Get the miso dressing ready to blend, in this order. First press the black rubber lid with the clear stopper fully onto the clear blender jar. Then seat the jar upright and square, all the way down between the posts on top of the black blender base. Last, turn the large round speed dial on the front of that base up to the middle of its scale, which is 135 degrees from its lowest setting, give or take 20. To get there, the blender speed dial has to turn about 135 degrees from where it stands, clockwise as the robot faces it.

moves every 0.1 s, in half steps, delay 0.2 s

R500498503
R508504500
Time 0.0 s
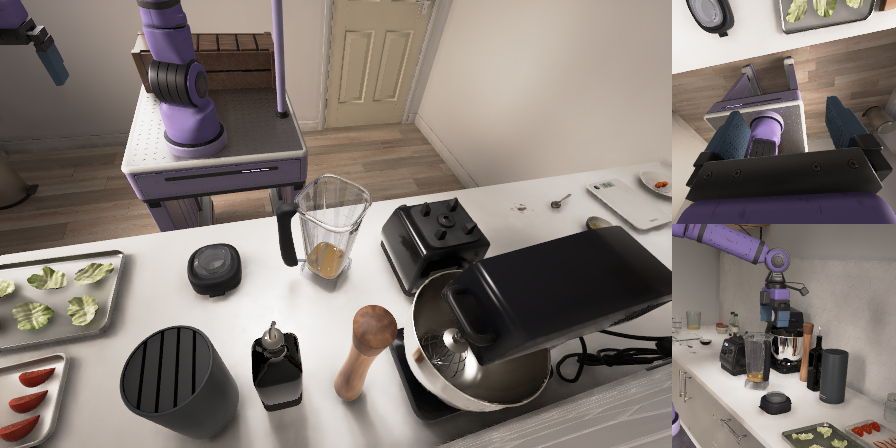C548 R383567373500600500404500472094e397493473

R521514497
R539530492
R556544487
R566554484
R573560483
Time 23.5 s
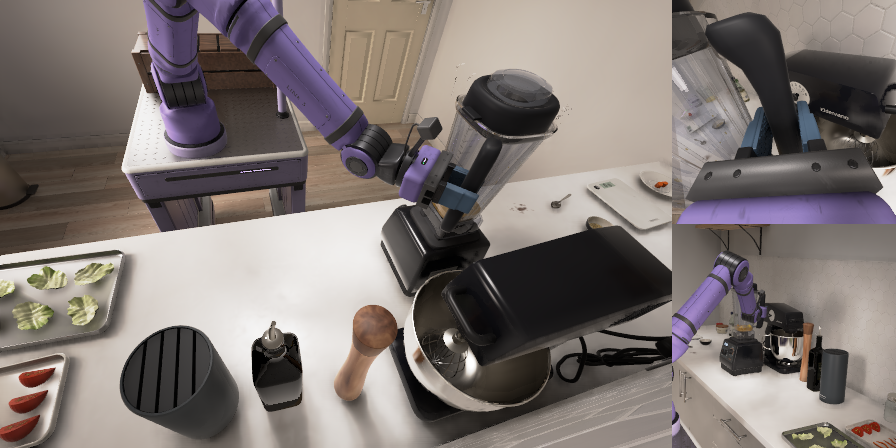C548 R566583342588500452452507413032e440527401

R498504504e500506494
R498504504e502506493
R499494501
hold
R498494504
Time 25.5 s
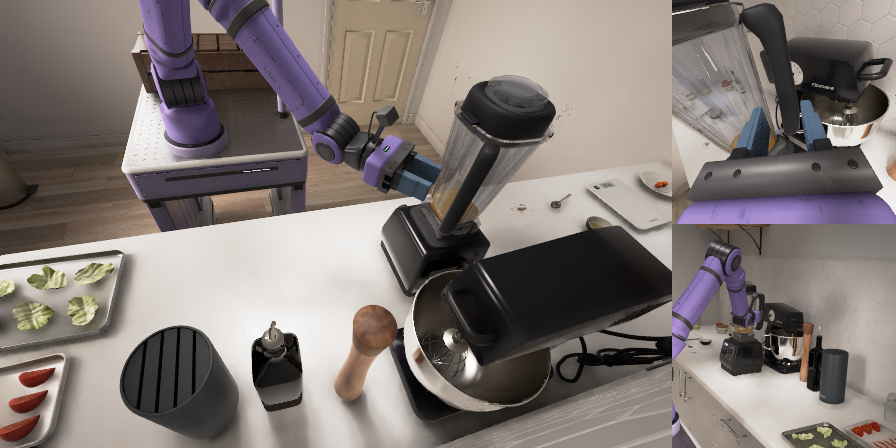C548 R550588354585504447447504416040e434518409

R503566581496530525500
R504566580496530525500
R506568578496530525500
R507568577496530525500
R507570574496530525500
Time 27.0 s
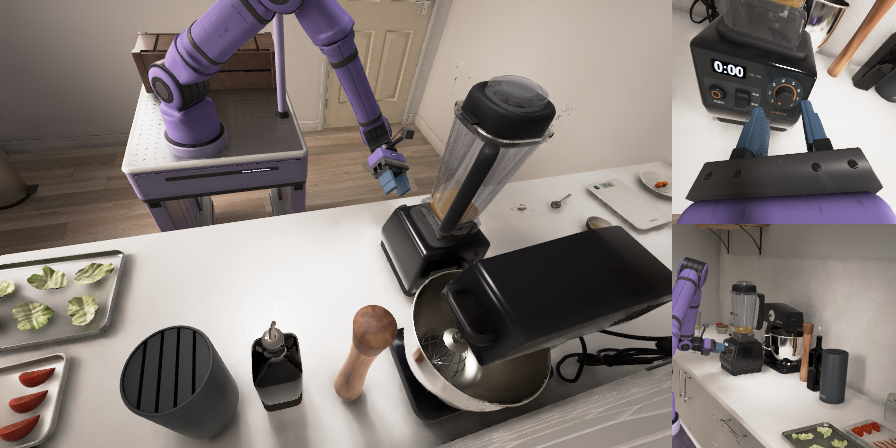C548 R553633397528528408417459462040e478535433

hold
hold
hold
hold
R498502489499500499508
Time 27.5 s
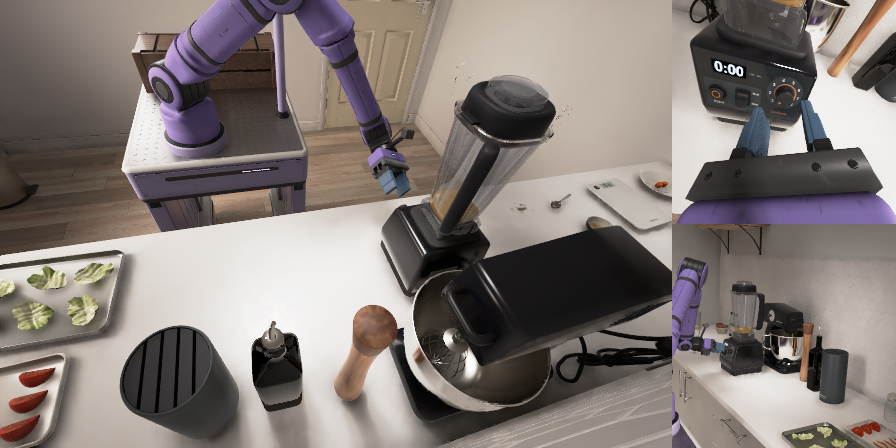C548 R553633397528528408417459462040e479535433

R501508477
R505514469499498499500
R506514468
R506512468
R507506472
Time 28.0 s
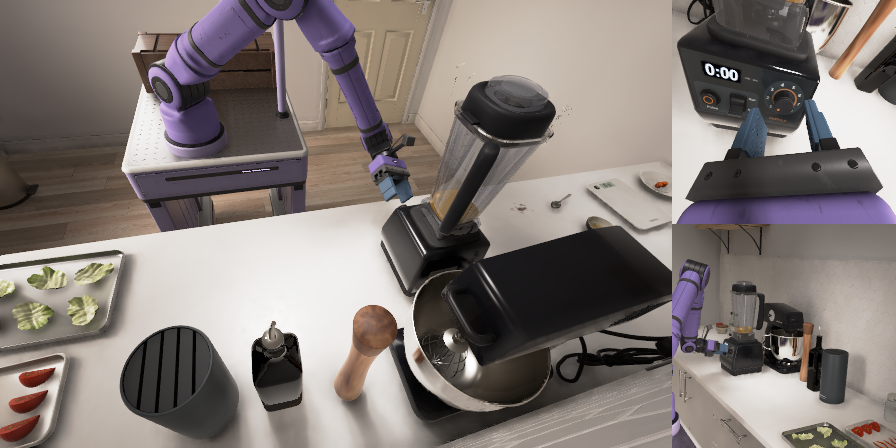C548 R554635391529527408417460462048e479537431

R505504479
R501502486
R500500494
hold
hold
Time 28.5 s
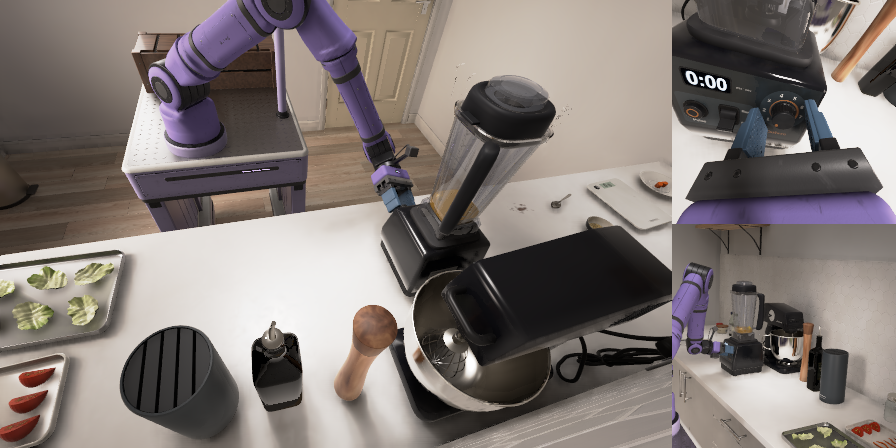C548 R556637385529527408417460462048e480540428

hold
hold
hold
hold
hold
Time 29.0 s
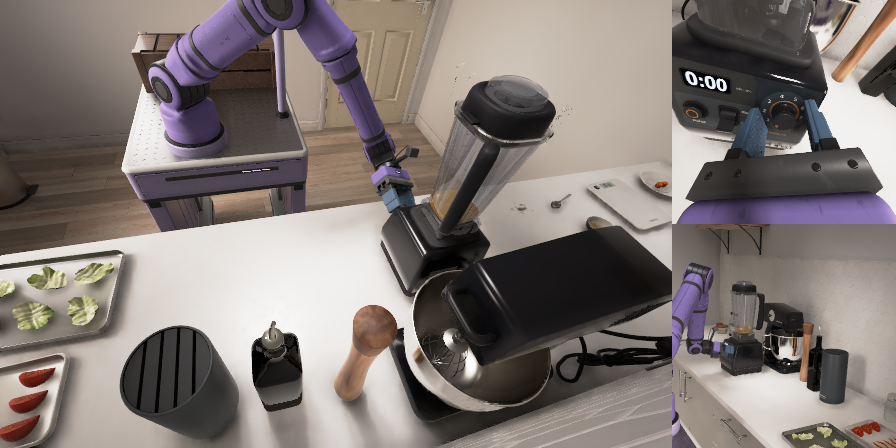C548 R556638385529527408417460462048e480540428

R498498504499500499460
R498498504499500499460
R499498501500500500462
hold
R499498501503502489500
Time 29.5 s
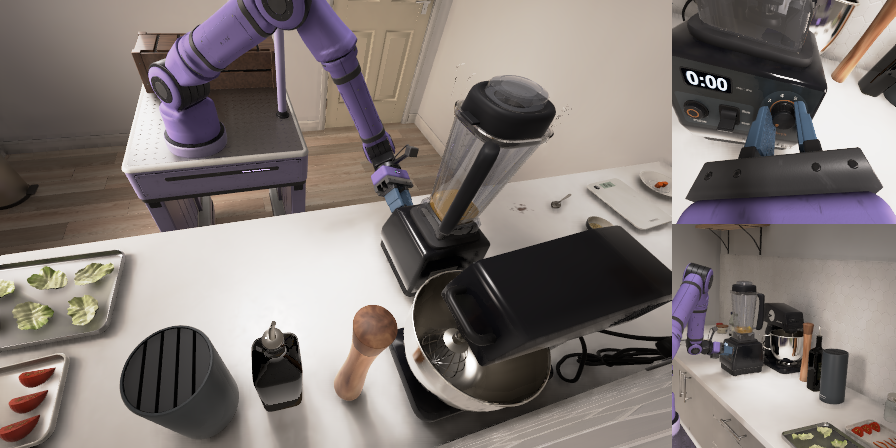C548 R556638385529526408416460462027e481540428

R499498501509508471500
R499498501514512455500
R499498501517516444500e493508474
R499498501519518434500
R499498501523520423500
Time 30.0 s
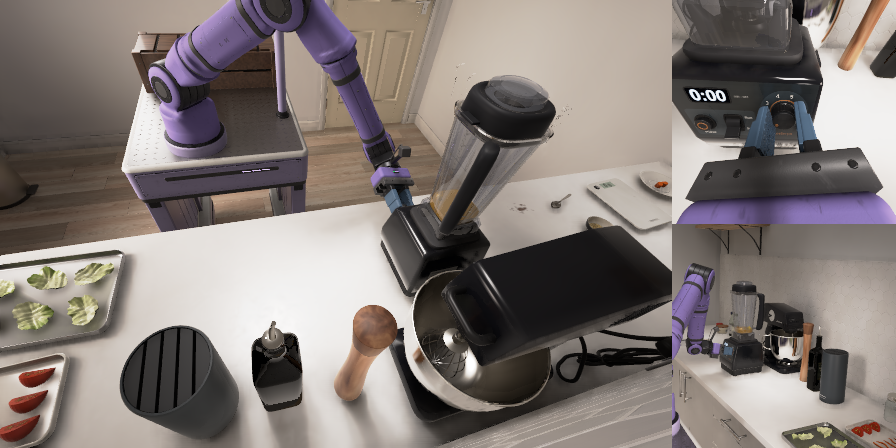C548 R556638385529527408407484466027e480540427

R499498501526524415500
R499498501529526407500
R499498501529526401500e487516458
R499498501529528401500e485520457
R499500501527526404500e488520460
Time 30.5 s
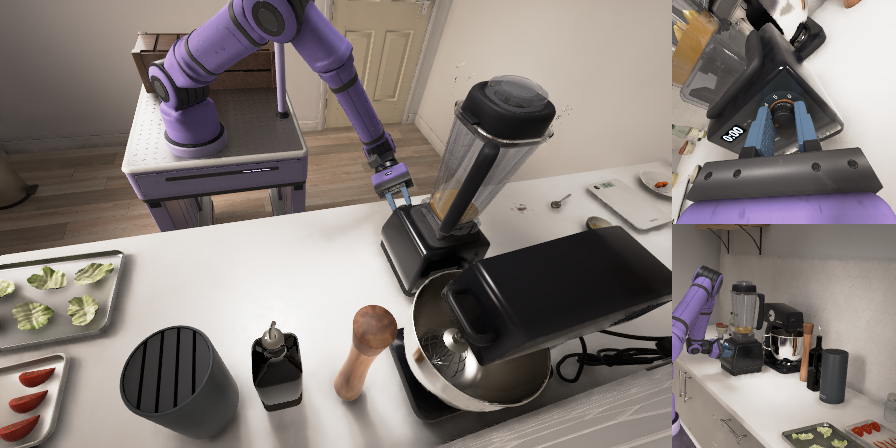C548 R556637385529527408420560493027e478543419

R499500501526524409500
R499500501524522419500
R499500501519520429500
R499500501517518441500
R499500501516514448500
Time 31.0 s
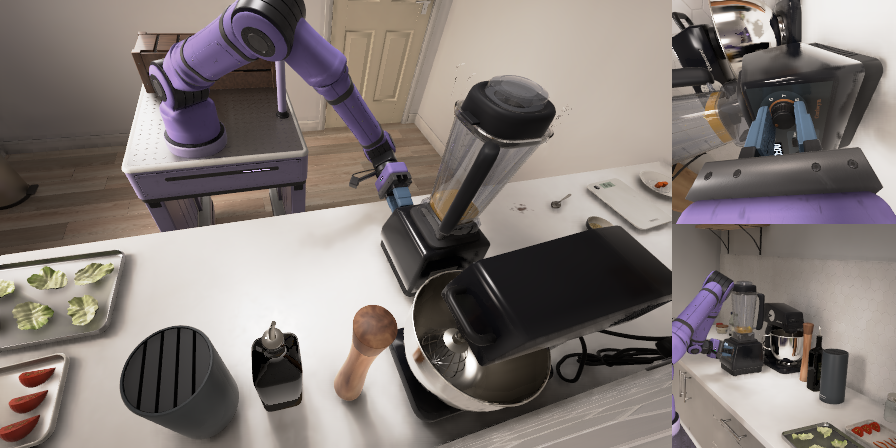C548 R556637385529527408492596525027e474548409

R499500501512510462500
R499500501505506482500
hold
hold
R499500501500500500540
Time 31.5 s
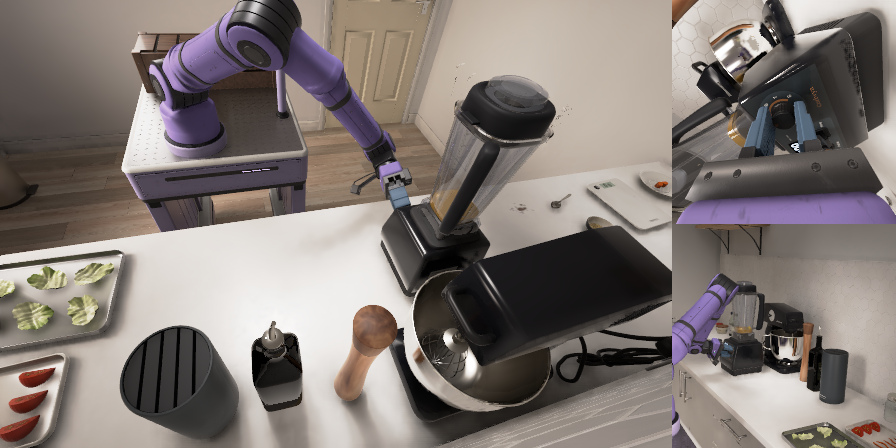C548 R556637385529527408526590534027e473550405

R499500501500500500540
R499500501499500501540
R497498503499500501537
hold
hold
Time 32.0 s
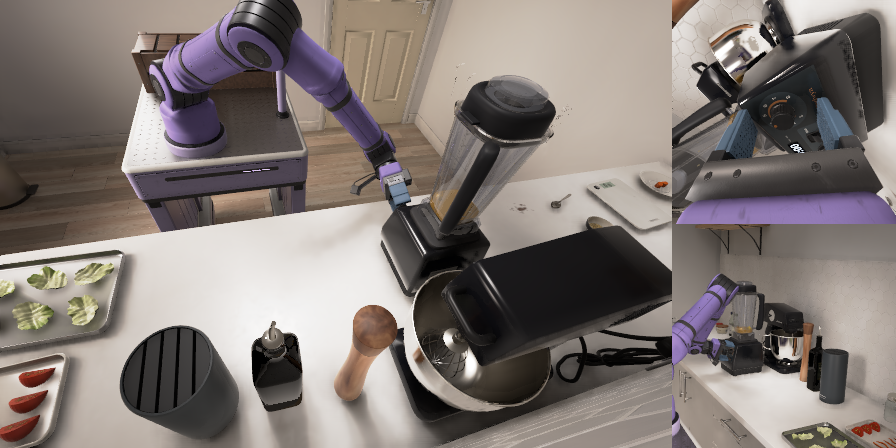C548 R556638385529527408526590534085e473551404

R498496504
R495492518
R488488538e498492507
R480482558
R476478570
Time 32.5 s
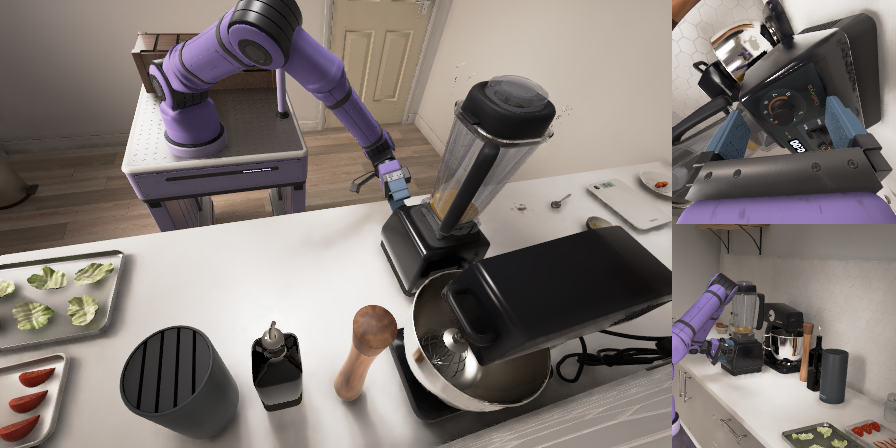C548 R555637388529526408526590534094e473550405

R479476570
R481480560
R485486546
R488488532
R495494515
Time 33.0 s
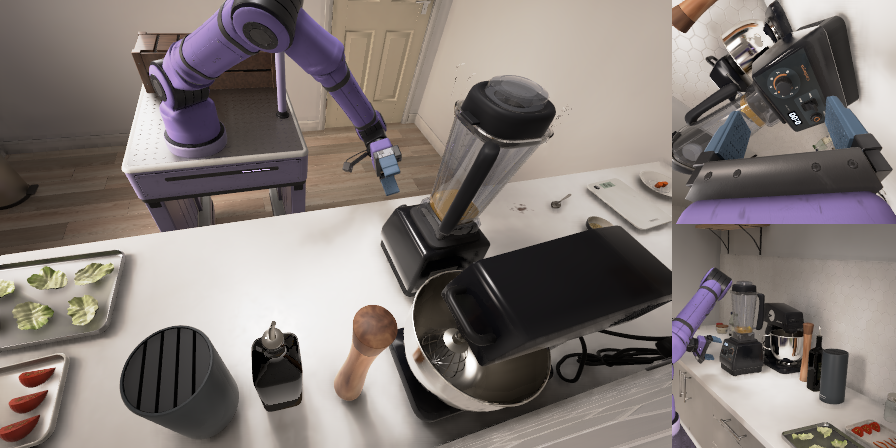C548 R550632404529527408526590534094e473545411

R497496505
hold
R499498501
hold
hold
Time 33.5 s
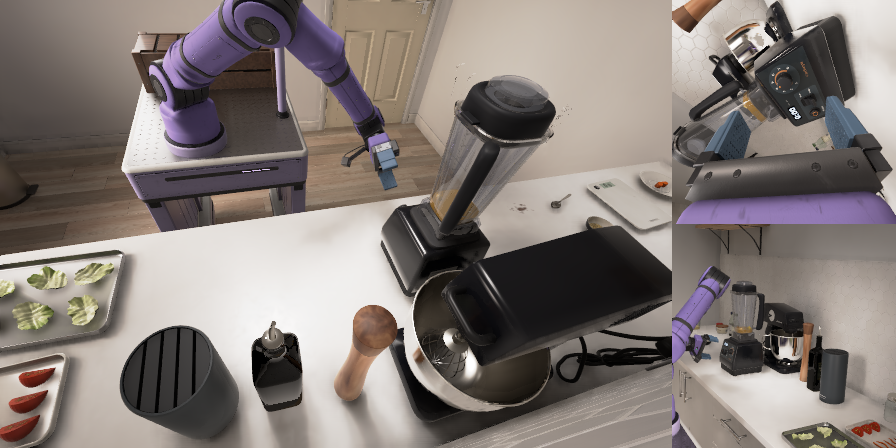C548 R549631407529527408526590534094e474543413

hold
hold
hold
hold
hold
